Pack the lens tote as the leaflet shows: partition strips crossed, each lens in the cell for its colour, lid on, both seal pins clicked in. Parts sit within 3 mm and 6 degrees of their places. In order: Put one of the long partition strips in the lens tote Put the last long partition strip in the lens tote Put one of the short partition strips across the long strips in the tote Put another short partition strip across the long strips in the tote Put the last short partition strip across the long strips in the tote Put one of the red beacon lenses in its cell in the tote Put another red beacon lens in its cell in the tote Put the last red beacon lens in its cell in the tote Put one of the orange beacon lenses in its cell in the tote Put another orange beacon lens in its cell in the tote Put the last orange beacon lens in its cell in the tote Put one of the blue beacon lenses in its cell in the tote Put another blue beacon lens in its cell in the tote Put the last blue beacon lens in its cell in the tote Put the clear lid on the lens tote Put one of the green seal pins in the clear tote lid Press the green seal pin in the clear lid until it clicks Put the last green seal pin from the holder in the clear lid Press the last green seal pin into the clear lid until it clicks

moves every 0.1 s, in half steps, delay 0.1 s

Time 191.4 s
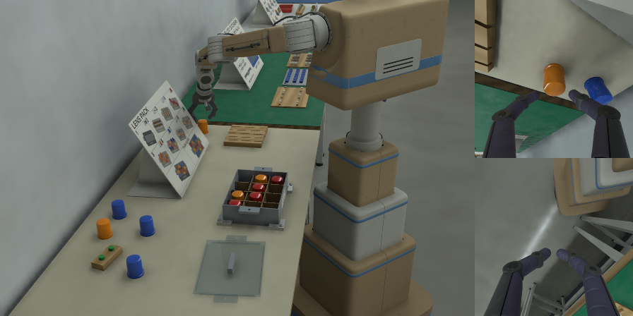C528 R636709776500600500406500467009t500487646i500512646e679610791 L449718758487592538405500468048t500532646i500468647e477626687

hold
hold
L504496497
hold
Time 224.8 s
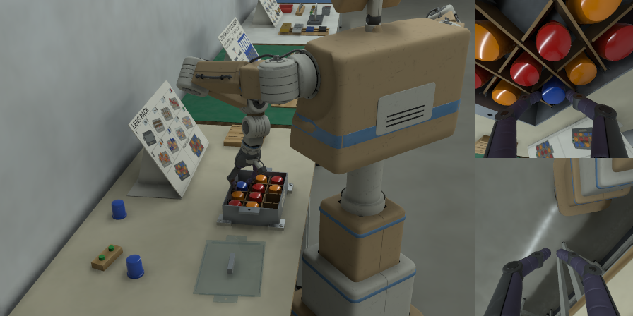C528 R616709677500600499405500468009t500487646i500512646e659610692 L490718623479595521420496440038t500527646i500473646e462619600

Lt500503500i500497500
hold
hold
hold
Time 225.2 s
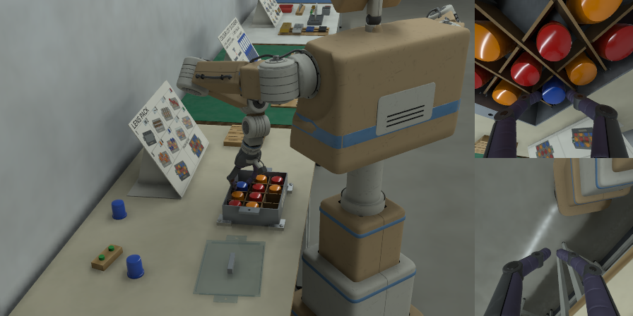C528 R616709677500600499405500468009t500487646i500512646e659610692 L490718623479595522420496440039t500528646i500473646e462619600

Li500496500
Lt500503500i500496501
hold
L499494497i500495501
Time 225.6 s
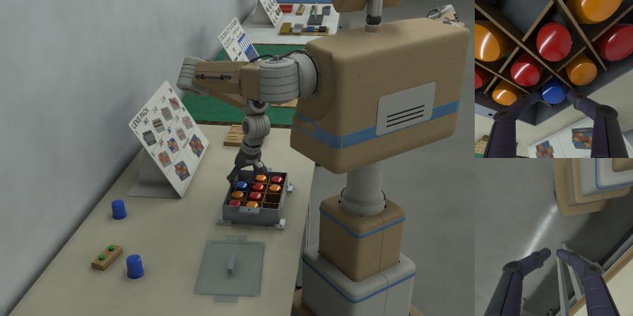C528 R616709677500600499405500468009t500487646i500512646e659610692 L490718623479595522420496440040t500529646i500472646e462619600

L495470497t500504501
L485446494i500495501
L448450487502504501500i500499500e452450453
L412470479503508499500i500502500e427464401
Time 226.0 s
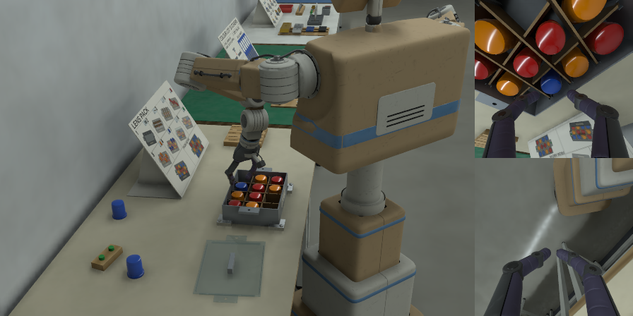C528 R616709677500600499405499468009t500487646i500512646e659610692 L486710622479595522420496441048t500532646i500468647e458612596

L388490473504512500500t500499500e415490359
L381500472504512500500e431506347
L381504472504512500500e453504356
L381502474504512500500e472498373
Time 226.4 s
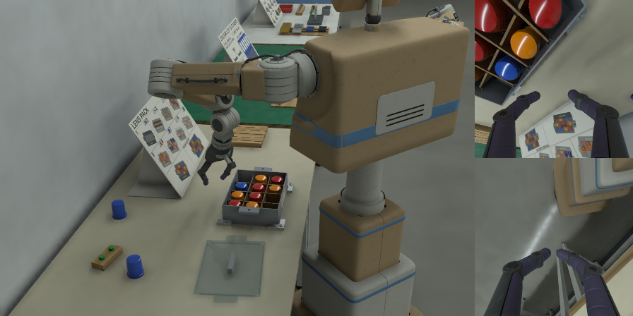C528 R616709677500600500405500468009t500487646i500512646e659610692 L462710618481595526415498447045t500531646i500470647e444611567

L387502475506512501500e486502392
L384502476506512501500e493506404
L385504474506512501500
L381504472505512503500
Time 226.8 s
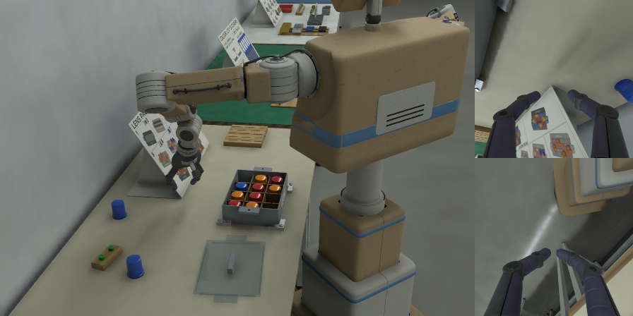C528 R616709677500600500405500468009t500487646i500512646e659610692 L439711613484594531411500454044t500531646i500470647e443612548

L385502474505512503500
L387502475505510503500
L387502475506510501500
L392502478504510502500
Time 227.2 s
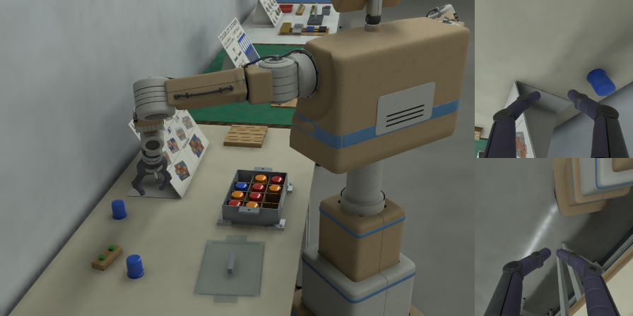C528 R616709677500600500405500468009t500487646i500512646e659610692 L415713608486592535408501461044t500531646i500470647e443613543

L403502479504510502500
L417500482504508502500
L436500485503504504500
L452498489503502504500
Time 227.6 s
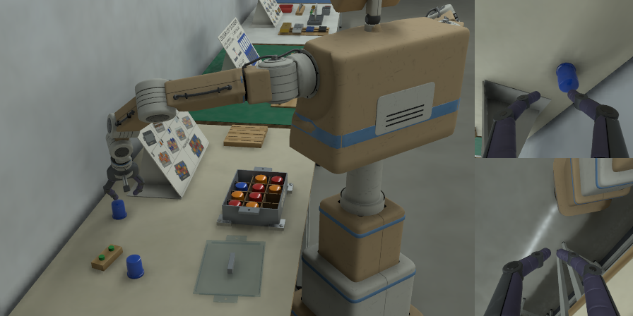C528 R616709677500600500405500468009t500487646i500512646e659610692 L396714604488592538406501467044t500531646i500470647e443616549

L474498493
L488496496
L498496499
hold
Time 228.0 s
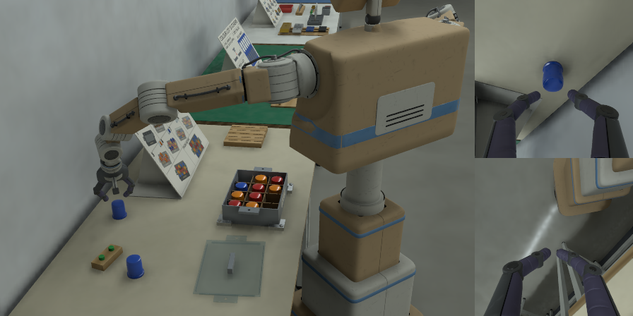C528 R616709677500600500405500468009t500487646i500512646e659610692 L392714604487591539406501467044t500531646i500470647e443618552

hold
L503496499500502500500
L503498499t500502500i500498500
L505514498
L508528497499500502500
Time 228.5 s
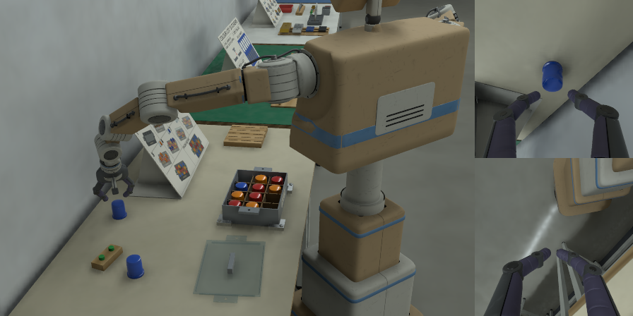C528 R616709677500600500405500468009t500487646i500512646e659610692 L393715604487591539405501468047t500532646i500469647e443618552

L508528497
L504516500
L503506499
hold
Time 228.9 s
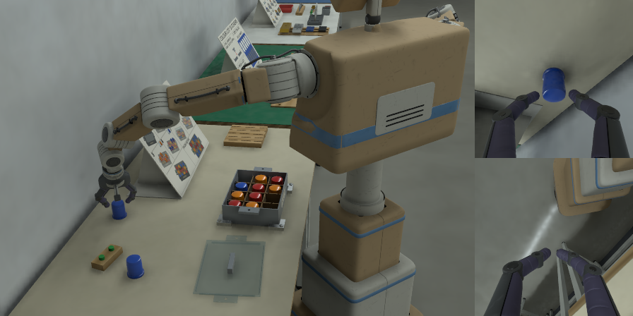C528 R616709677500600500405500468009t500487646i500512646e659610692 L393720604487591539405500468048t500533646i500468647e444622554

hold
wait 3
L504494500
hold
L504494500
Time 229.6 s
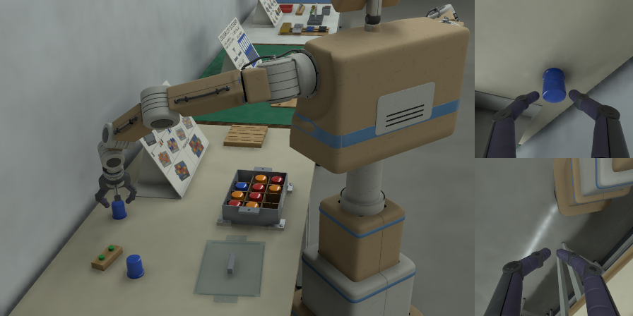C528 R616709677500600500405500468009t500487646i500512646e659610692 L393720604487591539405500468048t500533646i500468647e444622554

hold
hold
Lt500494500i500505500
hold
Lt500494500i500505500
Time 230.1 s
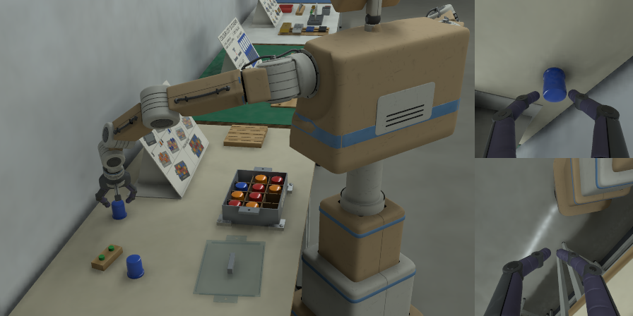C528 R616709677500600500405500468009t500487646i500512646e659610692 L393719604487591539405500468041t500529646i500471647e444621554

Lt500494500i500505500
Lt500497500i500505500
Lt500498499i500503499
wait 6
L503494499
L503484499
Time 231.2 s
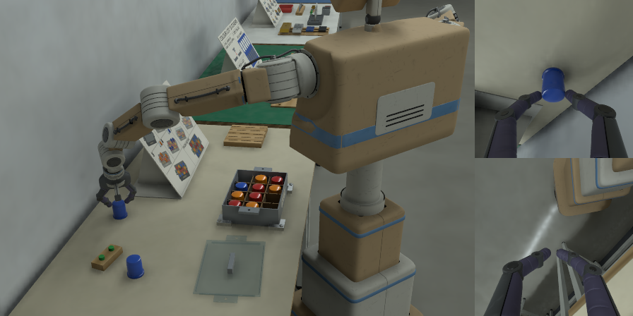C528 R616709677500600500405500468009t500487646i500512646e659610692 L393719604487591539405500468037t500527646i500473646e444621554

L503472499
L504460497
L504456497
L503466499
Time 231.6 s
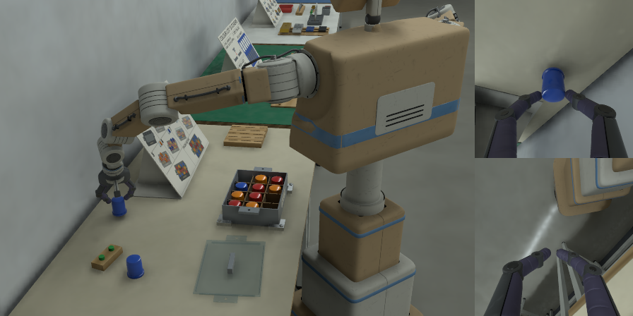C528 R616709677500600500405500468009t500487646i500512646e659610692 L393714604486591539405500468037t500527646i500473646e443617550

L504480502
L503490499
hold
hold
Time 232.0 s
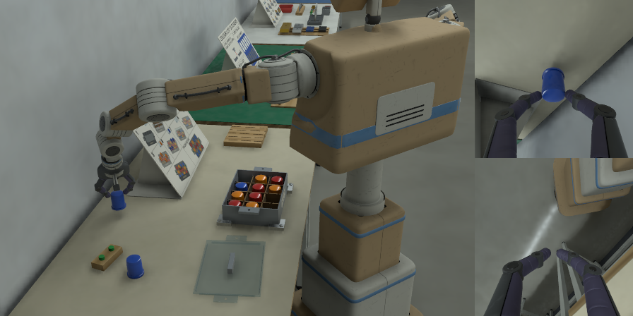C528 R616709677500600500405500468009t500487646i500512646e659610692 L393711604487591539405500468037t500527646i500473646e443615550

hold
L522494498494514503500
L545490496487528507500
L565486496482542509500
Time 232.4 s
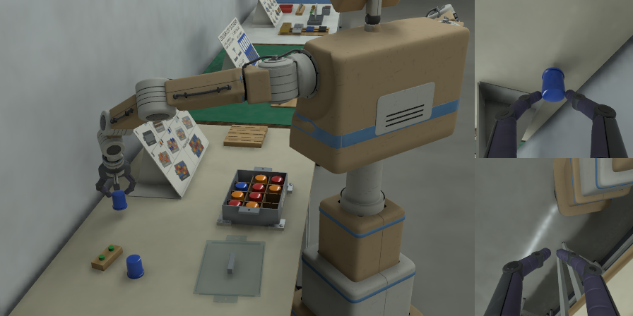C528 R616709677500600500405500468009t500487646i500512646e659610692 L397710603488592536403496477037t500527646i500473646e443614548

L577484495478550509500
L582484493477556506500
L587482493477560506500
L587484493478560504500
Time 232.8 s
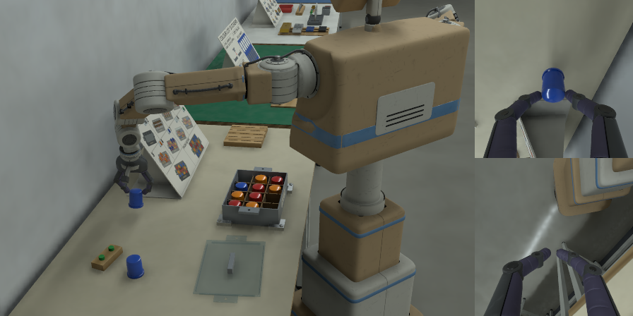C528 R616709677500600500405500468009t500487646i500512646e659610692 L413708602494597525402490516037t500527646i500473646e443608546

L587484493478560502500e501490512
L589484494478564500500e498496521
L590484492479564498500
L591484493480564494500
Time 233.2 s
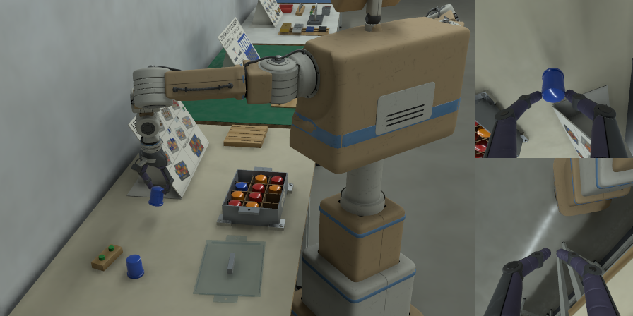C528 R616709677500600500405500468009t500487646i500512646e659610692 L431705601501599512418494557037t500527646i500473646e442606548

L593484494481564493500
L591484493482564491500
L591484493483564489500
L589484494484562487500
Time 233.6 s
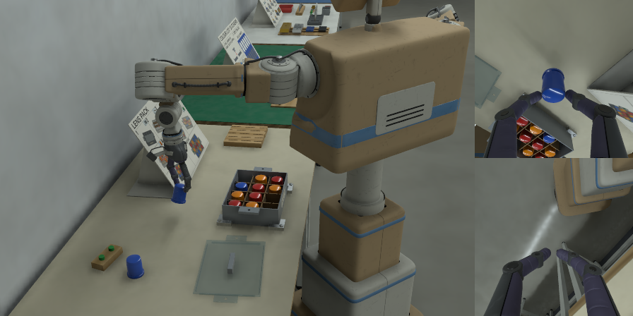C528 R616709677500600500405500468009t500487646i500512646e659610692 L449703599508600498450506587037t500527646i500473646e443604555

L590484495486564484500
L590484492487564482500e509486561
L587486493490560481500
L584486494490558479500
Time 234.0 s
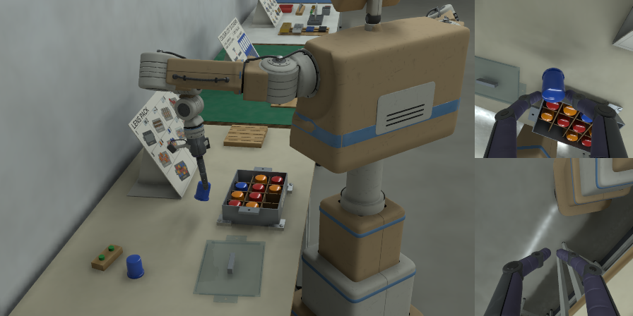C528 R616709677500600500405500468009t500487646i500512646e659610692 L467700598514598484495517598037t500527646i500473646e444602566

L585486492491558478500
L585486492492558476500
L582486493493556474500
L582486493494554472500
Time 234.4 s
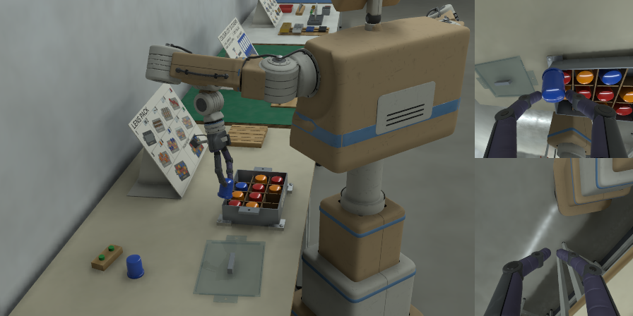C528 R616709677500600500405500468009t500487646i500512646e659610692 L484697596521593471537520591037t500527646i500473646e448602578

L580486494494552472500
L578488493495550470500
L576488492498548470500e527502552
L572492492500544470500
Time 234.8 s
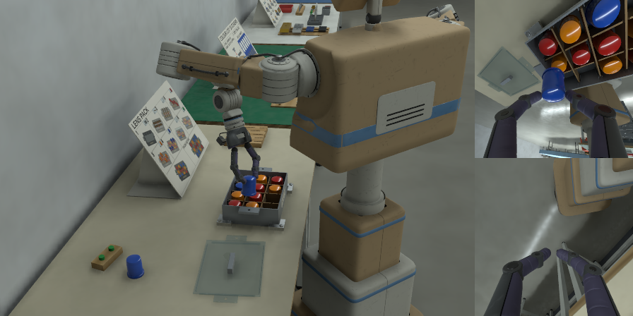C528 R616709677500600500405500468009t500487646i500512646e659610692 L501695595526588459570512570037t500527646i500473646e453603589

L562498494499538472500
L547516495498528478500
L531530496501520485500
L515530497502510492500
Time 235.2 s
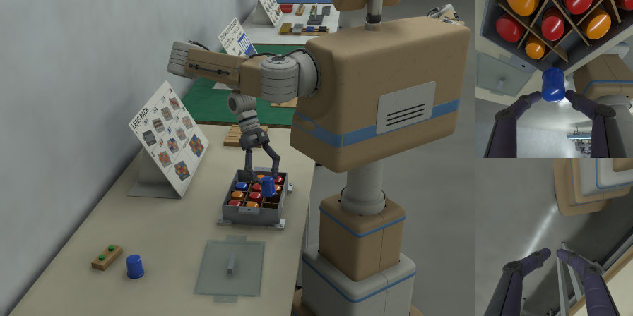C528 R616709677500600499405500468009t500487646i500512646e659610692 L511698594529583453585500553037t500527646i500473646e458607596

L505520496
hold
L499502497
hold
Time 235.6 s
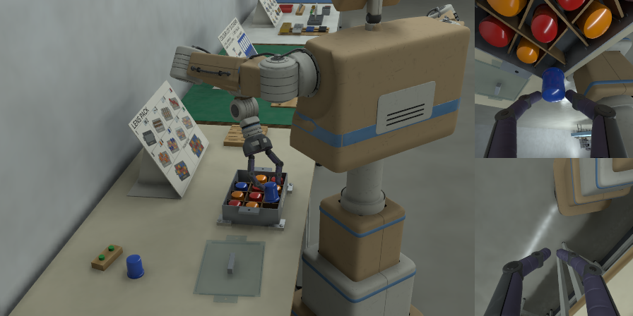C528 R616709677500600499405500468009t500487646i500512646e659610692 L512701594530583453586499552037t500527646i500473646e459609597

hold
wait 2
L497498496
L497500496
hold
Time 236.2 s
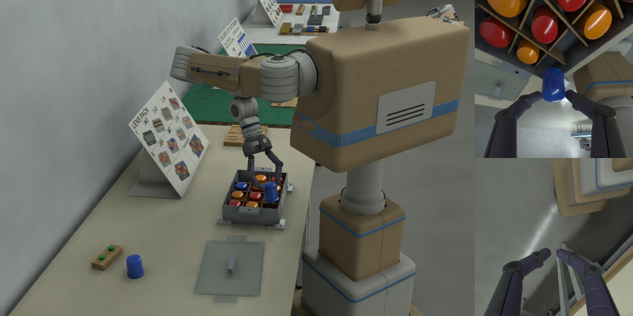C528 R616709677500600499405500468009t500487646i500512646e659610692 L511701594530583453586499552037t500527646i500473646e459609597

hold
hold
L494514495497496501500
L489534494495492502500
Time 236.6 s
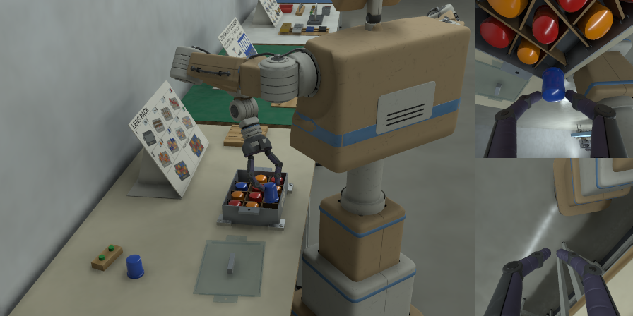C528 R616709677500600499405500468009t500487646i500512646e659610692 L511702594530583452585499553037t500527646i500473646e459610597

L491556495496492500500
L497564496
L503558495
L505542496
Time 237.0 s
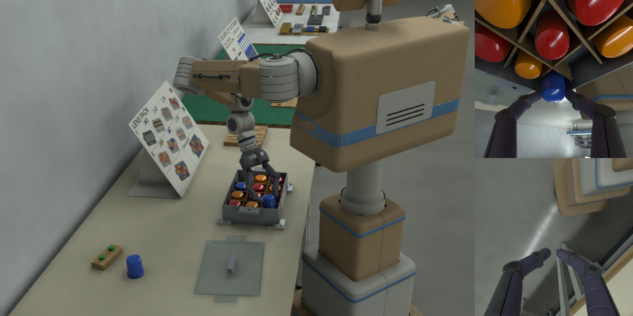C528 R616709677500600499405500468009t500487646i500512646e659610692 L510714593532581451583500555037t500527646i500473646e461619598

L504524497
hold
L501500498
hold
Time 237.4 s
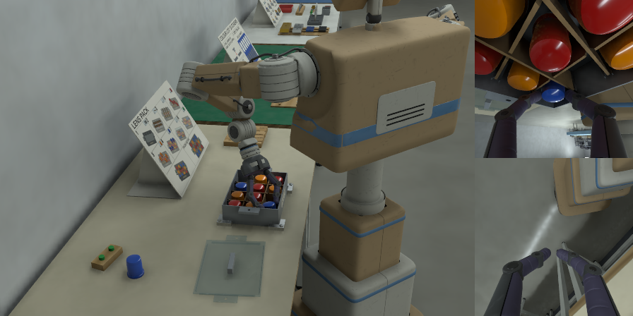C528 R616709677500600500405500468009t500487646i500512646e659610692 L511717593532582452583500555037t500526646i500473646e462621598

hold
Lt500499500i500502500
Lt500501500i500501500
Lt500503500i500498500
Li500498500
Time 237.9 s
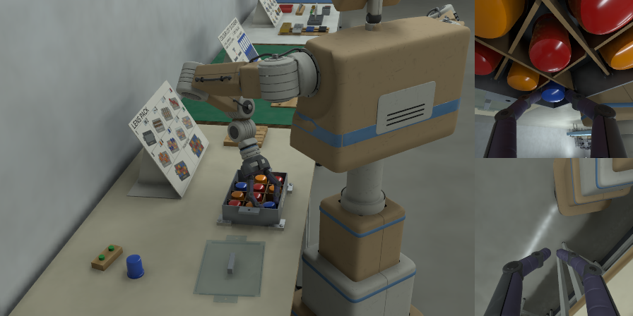C528 R616709677500600499405500468009t500487646i500512646e659610692 L511718593532582452583500555038t500526646i500472647e462621598

Li500498500
hold
Lt500503501
Lt500504501
L498486499
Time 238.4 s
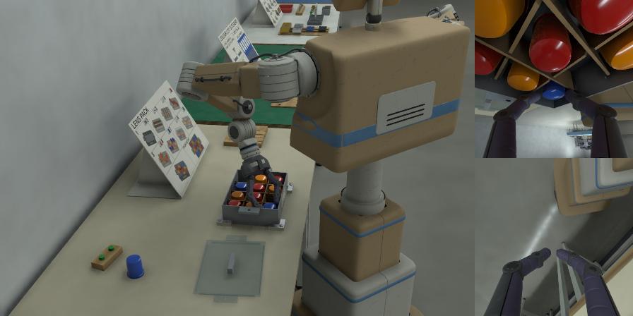C528 R616709677500600499405500468009t500487646i500512646e659610692 L511718593532582452583500555040t500526645i500470647e462621598

L498464499t500505501
L499452497t500503500
L502454496t500501500
L502466496
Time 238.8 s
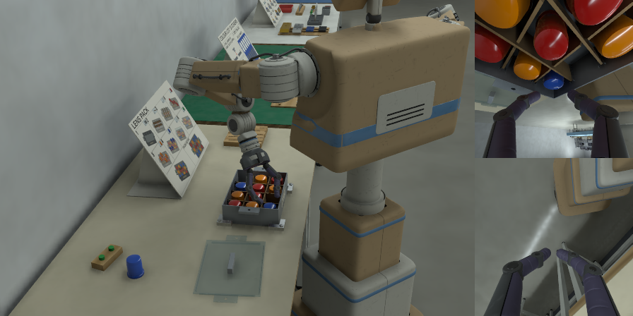C528 R616709677500600499405500468009t500487646i500512646e659610692 L510710593532582452583500555045t500531646i500470647e460616597

L500480496
L500492496
hold
hold
hold
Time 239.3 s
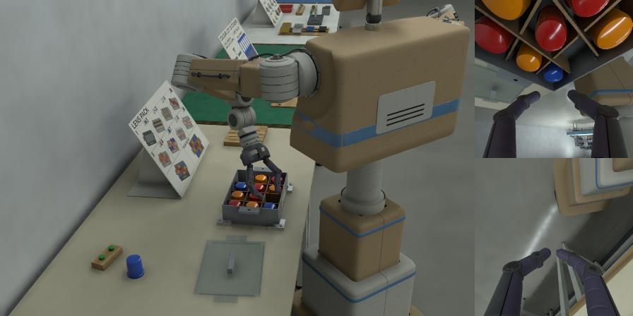C528 R616709677500600499405500468009t500487646i500512646e659610692 L510707593532582452583500555044t500531646i500470647e459615596

B502499499
B507495494
B516488488
B524482482
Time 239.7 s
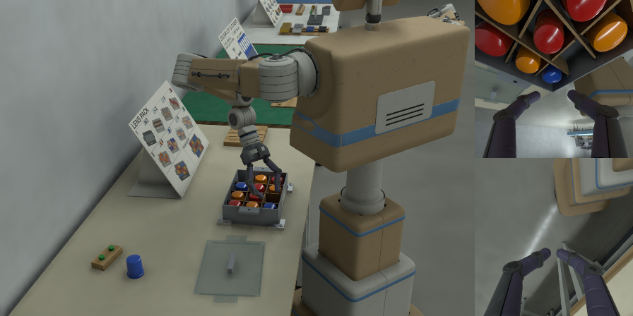C528 R618709679500600500405500469009t500487646i500512646e661610694 L511708597531582452584500554044t500531646i500470647e460615602

B532477477
B537472472
B541469469
B543467468
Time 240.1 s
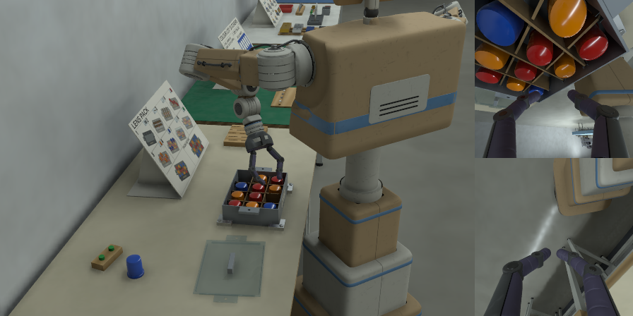C528 R627709694500600500403500476009t500487646i500512646e671610705 L514708621527582449588500548044t500531646i500470647e464615629

B542468469
B540470470
B536473473
B530477477
